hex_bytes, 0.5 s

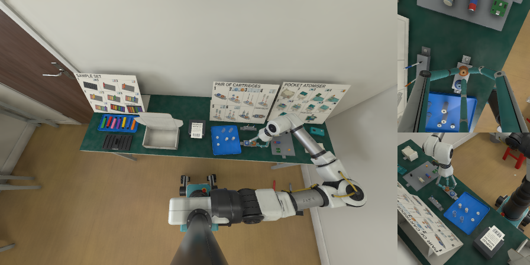R 391 897 270, 0 100 0, -32 0 -95, 26, tips 0 -19 199, 17 10 199, -17 10 199. Base. Camera 941, -1 93 36, 100 1 0

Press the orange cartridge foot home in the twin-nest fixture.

80580282180781781DF298008558007C37D38008317E2800800800800
